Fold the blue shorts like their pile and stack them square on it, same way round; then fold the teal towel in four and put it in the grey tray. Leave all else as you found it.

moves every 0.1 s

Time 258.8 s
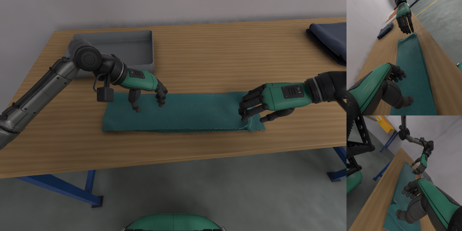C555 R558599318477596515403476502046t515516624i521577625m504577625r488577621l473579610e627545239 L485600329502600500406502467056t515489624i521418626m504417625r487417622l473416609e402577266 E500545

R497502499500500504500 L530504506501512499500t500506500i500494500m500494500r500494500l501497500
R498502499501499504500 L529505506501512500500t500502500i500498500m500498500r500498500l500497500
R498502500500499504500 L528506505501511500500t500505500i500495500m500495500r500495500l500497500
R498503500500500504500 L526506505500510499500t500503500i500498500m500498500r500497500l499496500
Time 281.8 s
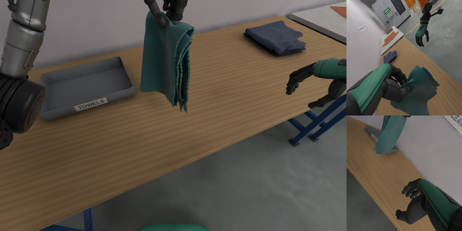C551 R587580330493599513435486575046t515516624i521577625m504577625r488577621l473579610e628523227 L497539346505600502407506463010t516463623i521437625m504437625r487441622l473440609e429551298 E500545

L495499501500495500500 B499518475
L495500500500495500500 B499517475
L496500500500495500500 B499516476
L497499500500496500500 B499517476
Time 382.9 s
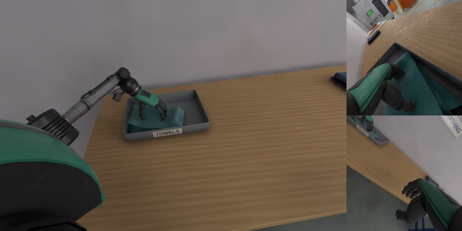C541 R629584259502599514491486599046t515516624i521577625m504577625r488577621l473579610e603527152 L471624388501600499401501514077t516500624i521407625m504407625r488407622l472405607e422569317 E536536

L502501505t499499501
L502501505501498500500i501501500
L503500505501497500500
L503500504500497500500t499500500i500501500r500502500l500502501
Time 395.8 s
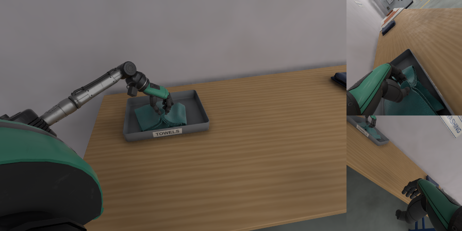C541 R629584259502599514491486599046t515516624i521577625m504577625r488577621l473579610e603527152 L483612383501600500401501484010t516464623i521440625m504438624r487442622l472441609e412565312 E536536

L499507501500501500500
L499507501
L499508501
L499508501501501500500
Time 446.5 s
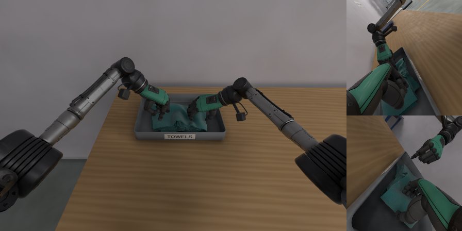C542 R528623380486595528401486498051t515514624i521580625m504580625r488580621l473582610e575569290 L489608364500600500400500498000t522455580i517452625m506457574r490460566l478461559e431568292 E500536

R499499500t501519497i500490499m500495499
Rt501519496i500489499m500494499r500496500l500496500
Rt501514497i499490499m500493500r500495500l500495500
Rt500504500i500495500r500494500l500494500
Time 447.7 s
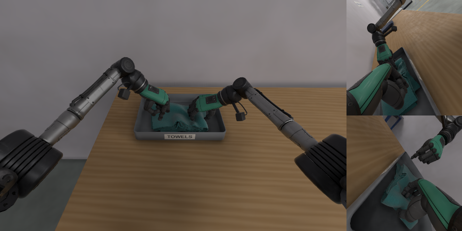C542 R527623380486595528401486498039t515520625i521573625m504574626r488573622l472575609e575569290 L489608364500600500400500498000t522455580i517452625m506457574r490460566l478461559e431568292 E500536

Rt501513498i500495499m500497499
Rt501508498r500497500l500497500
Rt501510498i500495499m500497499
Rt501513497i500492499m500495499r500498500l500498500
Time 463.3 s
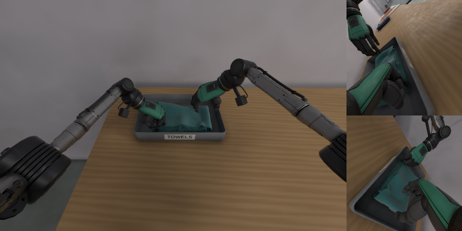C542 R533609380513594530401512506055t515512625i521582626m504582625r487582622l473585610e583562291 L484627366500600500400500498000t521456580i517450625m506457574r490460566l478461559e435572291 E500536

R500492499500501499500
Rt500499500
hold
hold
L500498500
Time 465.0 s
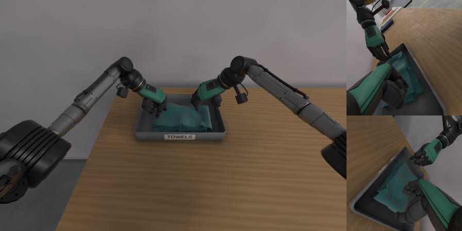C542 R533607380514594530401513506056t515511625i521582626m504582625r487583622l472585610e584562291 L486610370500600500400500498000t521456580i517453624m506457574r490460566l478461559e437564295 E500536

L503488507
L502490507
L503490507
L502492507
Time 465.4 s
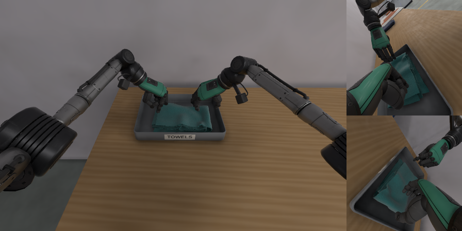C542 R533607380514594530401513506056t515511625i521582626m504582625r487583622l472585610e584562291 L487605374500600500400500498000t521456580i517453624m506457574r490460566l478461559e441558297 E500536

L502494506
L501496503
hold
hold
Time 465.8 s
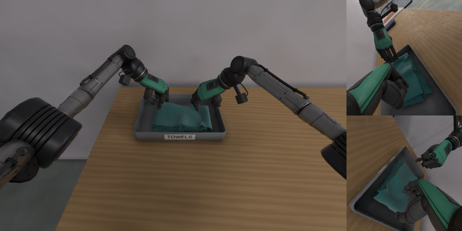C542 R533607380514594530401513506056t515511625i521582626m504582625r487583622l472585610e584562291 L488604375500600500400500498000t521456580i517453624m506457574r490460566l478461559e444555298 E500536

hold
Ri500501500 L500500500
Rt516507501i501510499m500505501r500501500
Rt543530493i502529494m500520501r500511500l499503499
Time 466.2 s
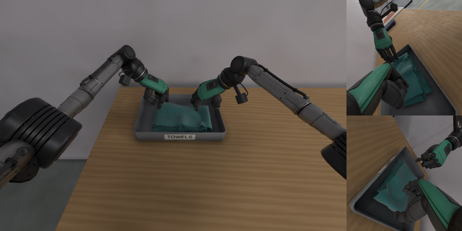C542 R533607380514594530401513506058t523514625i521588625m504585626r487584622l472585610e584562291 L488604375500600500400500498000t521456580i517453624m506457574r490460566l478461559e444555298 E500536

Rt554553477i504548482m500545495r498532496l496511496
Rt538570460i505548474m501559481r496551484l491527486
Rt501568454i503529480m501549476r496545480l490532479
Ri502514488r498524485
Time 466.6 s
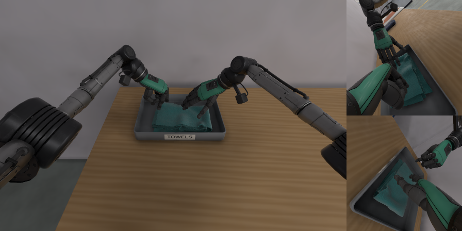C542 R533607380514594530401513506037t569591582i526639601m504648607r483636606l463615594e584562291 L488604375500600500400500498000t521456580i517453624m506457574r490460566l478461559e444555298 E500536

Rt488517489m500505495r499510491
Rt497500501i497492508m500490508l498505494
Rt497485510i491461526m499452522r500480513l500494504
Rt487472512i491429528m500410502r504428514l505459517
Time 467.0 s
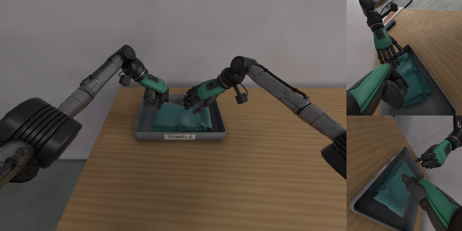C542 R533607380514594530401513506013t557593584i520620617m504622622r483630610l461618590e584562291 L488604375500600500400500498000t521456580i517453624m506457574r490460566l478461559e444555298 E500536

Rt475460507i495421516m502410469r507403480l514424500
Rt467458495i499441501m503442453r506425453l515429472
Rt475470492r504469452l506457461
Rt487484494i500490498m501496489l504488473
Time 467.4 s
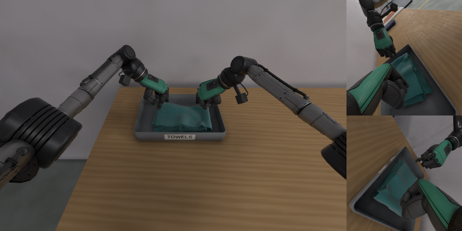C542 R533607380514594530401513506000t525548582i517550625m506544580r490540571l476539568e584562291 L488604375500600500400500498000t521456580i517453624m506457574r490460566l478461559e444555298 E500536

Rt494494498i500495499m500499493r500500492l504499491
R499499499t498498499i500498500l502500495
R495499497t498498499l501501496 L499500501501499499500
R491499495498499502500 L497501503502499499500
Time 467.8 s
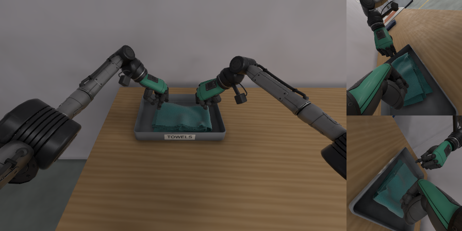C542 R533607379514594530401513506000t522545581i517548624m506544574r490540566l478538561e584562290 L488604375500600500400500498000t521456580i517453624m506457574r490460566l478461559e443555298 E500536

R488499494497499503500 L496502504502499499500
R486499493497500503500 L496502504502498499500
R485500492497500503500 L496503504503498499500
R484500491497499504500 L495504504503498499500
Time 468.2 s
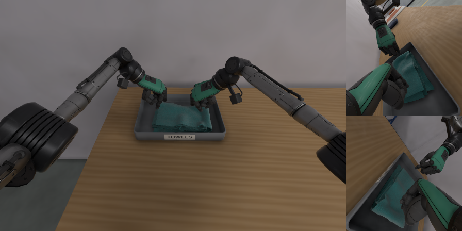C542 R526607376509596526400508505000t521544580i517546624m506544574r490540566l477539560e582563291 L486605378502600505400502495000t521456580i517453624m506457574r490460566l478461559e441557297 E500536

R484500491497499505500 L495504504503498499500
R484501492496499504500 L496504505503498499500
R484503492496499504500 L496505505504498499500
R484503492496499505500 L495507505504497498500
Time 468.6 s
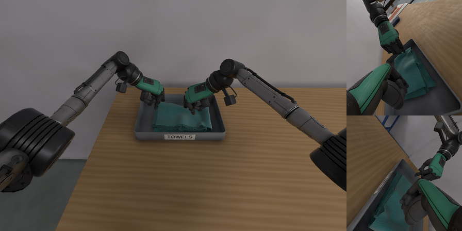C542 R519608372502598520400502503000t521544580i517546624m506544574r490540566l477539560e580564291 L484608380503600509400504492000t521456580i517453624m506457574r490460566l478461559e439559297 E500536

R484504492496500505500 L496508505504497498500
R485505493496500505500 L497507504503498499500
R486506494496499505500 L497508503503498499500
R488506494496499505500 L497508504504497498500
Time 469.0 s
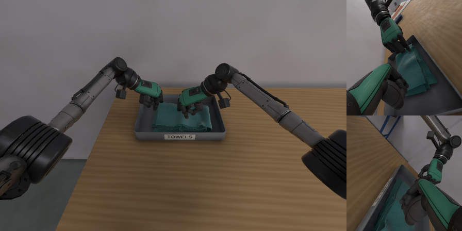C542 R512610369495599514400494502000t521544580i517546624m506544574r490540566l477539560e577567291 L482611382505599514401507488000t521456580i517453624m506457574r490460566l478461559e437562295 E500536

R488508494496499505500 L497509504504497498500
R488509495496499505500 L498509503504498499500
R490509496496499505500 L499509502504498499500
R492508497496500504500 L499510502503497499500
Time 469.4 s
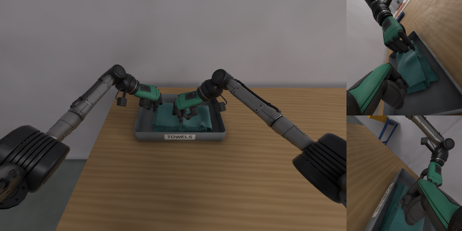C542 R507614367487599508401487502000t521544580i517546624m506544574r490540566l477539560e574569291 L482615384507598520402510485000t521456580i517453624m506457574r490460566l478461559e435567293 E500536

R493509497496500504500 L499509502503497499500e494506497
R494510497497499504500 L499509502503498499500e494506497
R494510498497499504500 L500509501503499499500
R495509499497500503500 L501508501503499498500
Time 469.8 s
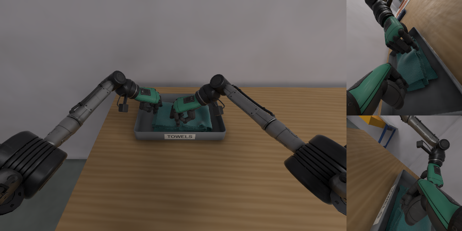C542 R504618365482598502402482502000t521544580i517546624m506544574r490540566l477539560e570571291 L482619384507597524402512483000t521456580i517453624m506457574r490460566l478461559e433569292 E500536

R496507499498500503500 L500507501502498499500
R498506499499500502500 L500506500502498499500
R499503500499500501500
L500501500
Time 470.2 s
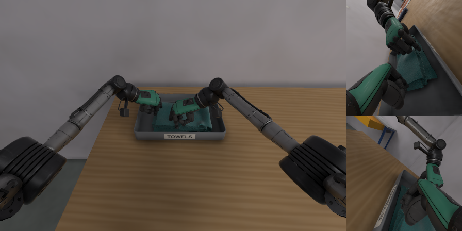C542 R503620365479598500402479502000t521544580i517546624m506544574r490540566l477539560e568571291 L482621385508596527403514481000t521456580i517453624m506457574r490460566l478461559e433571290 E500536

hold
hold
R500501500 L500501499
R499503500 L501502499
R499504500 L501503499
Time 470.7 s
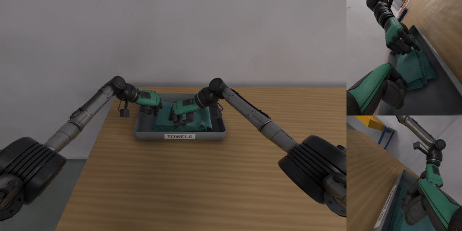C542 R503621365480598500402480502000t521544580i517546624m506544574r490540566l477539560e567571291 L482622385508596527403514481000t521456580i517453624m506457574r490460566l478461559e433572290 E500536

R499505500 L501504500
R499505500 L500504500
R499505500 L501504499
R499506500 L501505499
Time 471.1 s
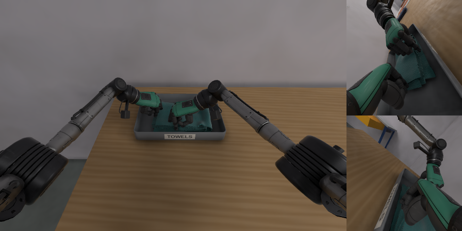C542 R503623365480598500402480502000t521544580i517546624m506544574r490540566l477539560e566572291 L482623385508596527403514481000t521456580i517453624m506457574r490460566l478461559e433572290 E500536

R498506500 L501505499
R498505500 L501504499
R499505500 L501504499
R499504500 L500504500
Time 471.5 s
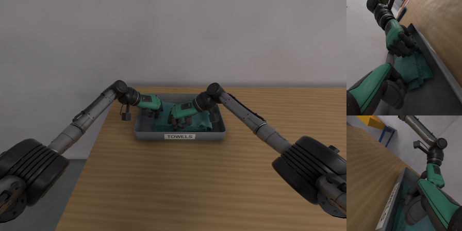C542 R502626366480598500402480502000t521544580i517546624m506544574r490540566l477539560e564572291 L483625384508596527403514481000t521456580i517453624m506457574r490460566l478461559e434573290 E500536

R499503500 L500504499i500497501
L500503499
hold
Li499497501
Ri500502501
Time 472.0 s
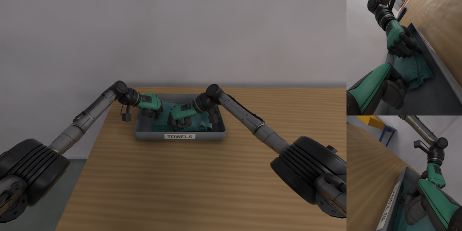C542 R502627366480598501402480502000t521544580i517546624m506544574r490540566l477539560e564572291 L483626385509596527403514481000t521456580i518453624m506457574r490460566l478461559e434573290 E500536

hold
Ri500503501 Li499497501
Ri499502501 Li499496501
R500501500
L499502499
L498502498
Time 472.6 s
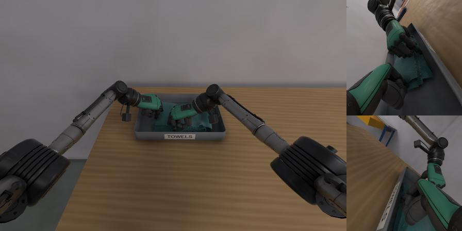C542 R502627366480598501402480502000t521544580i517548625m506544574r490540566l477539560e564572291 L483626385509596527403514481000t521456580i517453624m506457574r490460566l478461559e434573290 E500536

R500501500 Li499495501
L499502497
hold
L499502496i499495501
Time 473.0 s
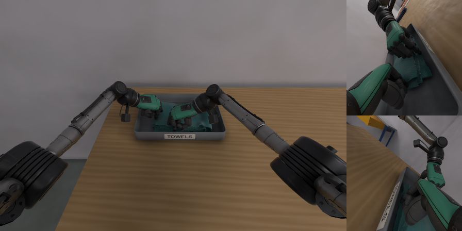C542 R502627366480598501402480502000t521544580i517548625m506544574r490540566l477539560e564572291 L482625384509596527403514481000t521456580i517452625m506457574r490460566l478461559e433574289 E500536

L499502496
Ri500501500 L499502495
L499502495
L499502495
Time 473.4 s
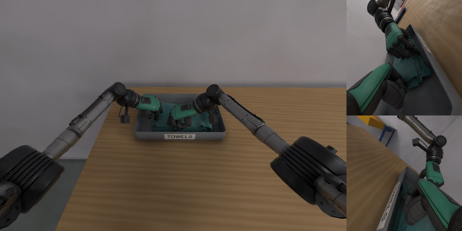C542 R502627366480598501402480502000t521544580i517547624m506544574r490540566l477539560e564572291 L482625382508596527403514481000t521456580i517451625m506457574r490460566l478461559e431575288 E500536

Ri499503501 L500502494
L499502494i499497501
L499502495
Ri499503501 L499502495i500499500
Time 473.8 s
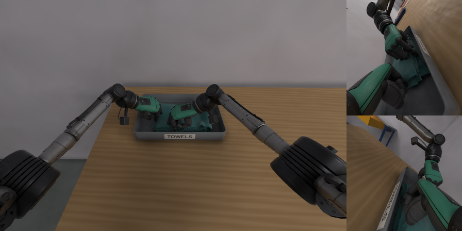C542 R502627366480598501402480502000t521544580i517548624m506544574r490540566l477539560e564572291 L482625380508596527403514481000t521456580i517449626m506457574r490460566l478461559e429577286 E500536

L499503495
L499503495i500502499
L499502496i501503499
L499503496i500502499
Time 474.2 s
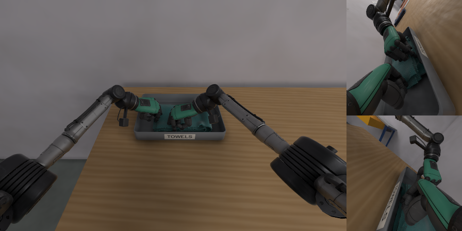C542 R502627366480598501402480502000t521544580i517548625m506544574r490540566l477539560e564572291 L482625378509596527403514481000t521456580i517449625m506457574r490460566l478461559e427578285 E500536

L499503496i500503499
Li500503499
hold
Ri500501500 Li501504499
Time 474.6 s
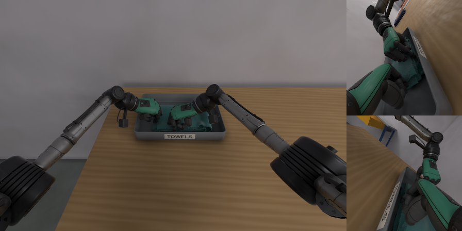C542 R502627366480598501402480502000t521544580i517548625m506544574r490540566l477539560e564572291 L482625378509596527403514481000t521456580i517451625m506457574r490460566l478461559e427579284 E500536

hold
Li501504499
Ri500499500 L499502501
Ri500498499 L499502502i500503499
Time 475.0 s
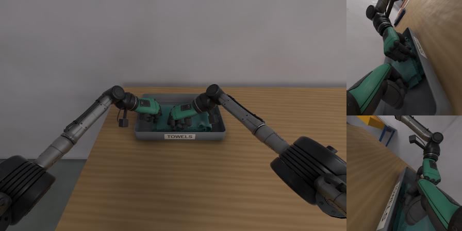C542 R502627366480598501402480502000t521544580i517549625m506544574r490540566l477539560e564572291 L482625378509596527403514481000t521456580i518453624m506457574r490460566l478461559e427578285 E500536

Ri500499500 L499502503
L499502503
L498502504
Ri500501500 L498502504
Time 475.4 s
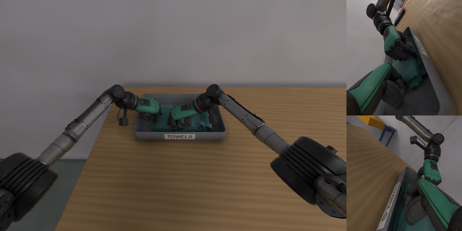C542 R502627366480598501402480502000t521544580i517547624m506544574r490540566l477539560e564572291 L481625379509596527403514481000t521456580i518454624m506457574r490460566l478461559e428578286 E500536

L499502504i500499500
L499501504
Ri499503501 L499501504i500499500
L499501504
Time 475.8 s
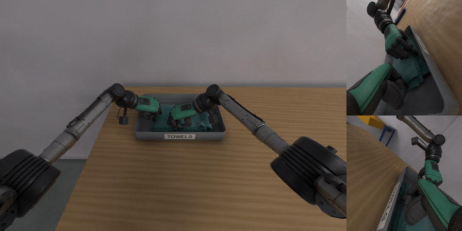C542 R502627365480598501402480502000t521544580i517546624m506544574r490540566l477539560e564572291 L481625381508596527403514481000t521456580i518455623m506457574r490460566l478461559e429576287 E500536

L499501504
Ri499503501
Ri499503501 L499501502i499498501
hold
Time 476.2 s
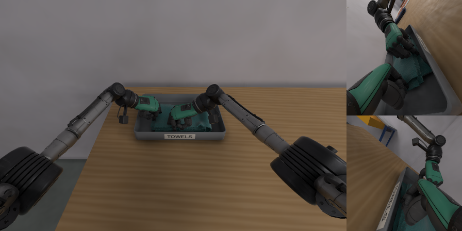C542 R502627366480598501402480502000t521544580i517548625m506544574r490540566l477539560e564572291 L481625382508596527403514481000t521456580i518455624m506457574r490460566l478461559e430576288 E500536

Li499497501
Li499496501
hold
L499501501499500501500
R498501501 L499501502499500502500i499496501
R497501501i500501500 L499501502499500503500i499495502
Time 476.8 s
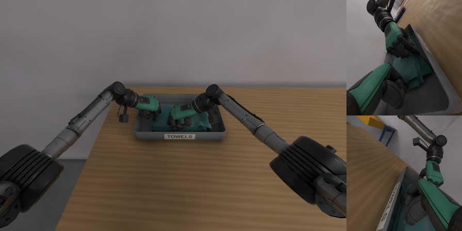C542 R501627366480598501402480502000t521544580i517549625m506544574r490540566l477539560e563572291 L481625382507596526403512481000t521456580i517454624m506457574r490460566l478461559e431575288 E500536

R497501500 L498501502499500503500
R497501500 L497501503499500503500i499495502
R497501501i500501500 L497501504498500504500i499496501
R496501501i500499500 L497502504498500504500
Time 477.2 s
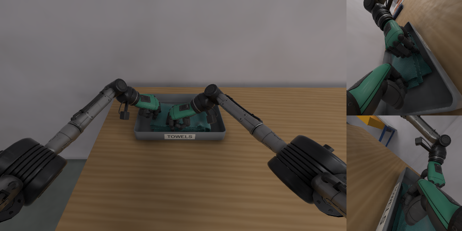C542 R500627366480598500402480502000t521544580i517547624m506544574r490540566l477539560e562572292 L480625383503597524402508481000t521456580i517450625m506457574r490460566l478461559e433572290 E500536

R496501501 L497502504498499504500
R497500501 L497502503499499505500i499500500
R497500501i499503501 L496502503499500505500i500501500
R496501501i499504501 L496502503498500504500
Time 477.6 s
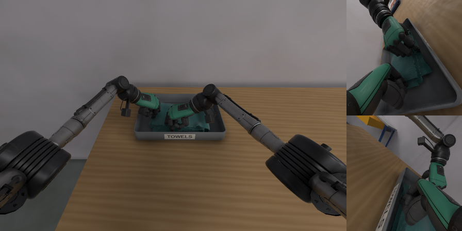C542 R499627366480598500402480502000t521544580i517546624m506544574r490540566l477539560e561571292 L478625385496597522402501480000t521456580i517449625m506457574r490460566l478461559e435569292 E500536

R496501501i499504501 L497502503498499504500i500502499
R497501501i499504501 L497502503498499504500i500502499
R497501501i499502501 L497502503499500504500i500502499
L497502503499500503500i500503499
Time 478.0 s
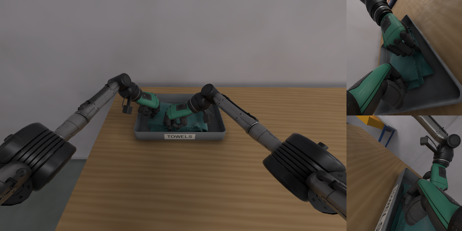C542 R497627366480598501402480502000t521544580i517548625m506544574r490540566l477539560e560571292 L477625386491598520402495480000t521456580i517452624m506457574r490460566l478461559e438566294 E500536

R498500500 L497501502499500502500i500501500
R498496500i499503500 L498498501i500501500
R499491500 L499495501
R500485500i500501500 L499491500
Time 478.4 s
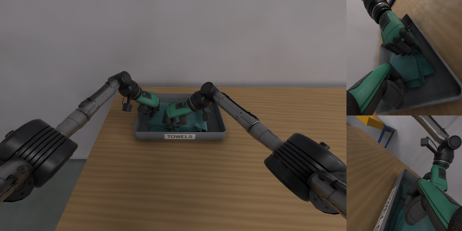C542 R497624366480598501402480502000t521544580i517547624m506544574r490540566l477539560e561571292 L477624386490598519402494480000t521456580i517453624m506457574r490460566l478461559e439564295 E500536

R501482500e508494502 L500488500
R500481500i500502501e508493502 L500487499i500499500
R500482500i500502501 L501487500
R500486499 L500490500
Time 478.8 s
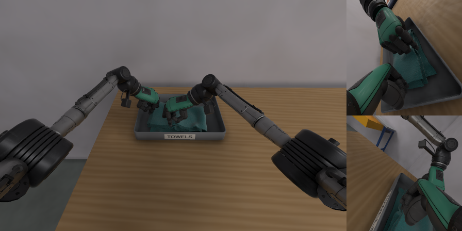C542 R497618366480598501402480502000t521544580i518547624m506544574r490540566l477539560e564569293 L477620386490598519402494480000t521456580i518454624m506457574r490460566l478461559e437564295 E500536

R500488500 L500490500
R502492500501500500500 L500493498498501500500
R505494500502500499500 L501494497497502500500
R509495501503499498500 L502495495497503500500
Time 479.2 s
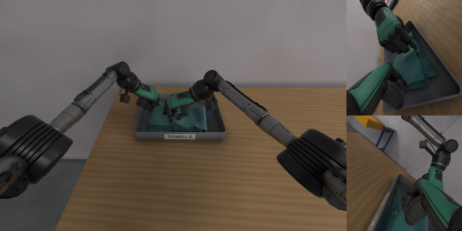C542 R498614366480598502402480502000t521544580i517548625m506544574r490540566l477539560e566568293 L477617385490598517402493481000t521456580i518454624m506457574r490460566l478461559e437562295 E500536

R513495502503499497500 L502495493497503500500i500498501
R517496503503500497500 L502496491496503500500
R520496504503500498500 L503496489496503500500
R523496505503500498500 L503496488496503500500
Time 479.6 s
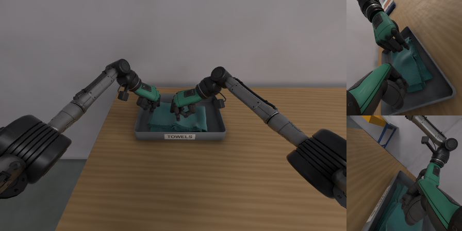C542 R506612368484598507401484500000t521544580i517548625m506544574r490540566l477539560e571568292 L478615381490599512401492487000t521456580i518452625m506457574r490460566l478461559e437562295 E500536

R524497505502500498500 L503496487496502500500
R525497505502500497500 L504496486496502500500
R525497505503500497500 L503497486496503500500
R525497505503500498500 L503498487496503500500
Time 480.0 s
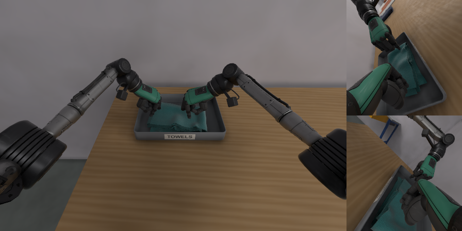C542 R517611371488599511401488500000t521544580i517548625m506544574r490540566l477539560e576567291 L479613375491599507401491491000t521456580i518452625m506457574r490460566l478461559e434564294 E500536

R524497504503500498500 L504497487496503500500
R522498504503500497500 L503498488496503500500
R520498504503500497500e510494499 L502498489496503500500
R516498503503500498500 L502498491496503499500
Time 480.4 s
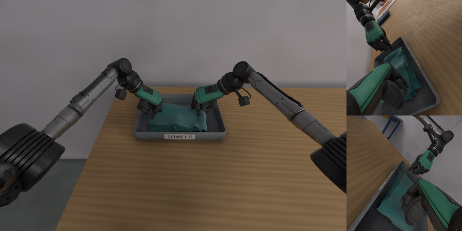C542 R527610373492598516400492499000t521544580i517548625m506544574r490540566l477539560e580566290 L480612370491600502400491496000t521456580i518452625m506457574r490460566l478461559e433566293 E500536

R512498502502500498500 L502498493497503499500
R506499501 L501499497498501500500
L500499499
hold
hold
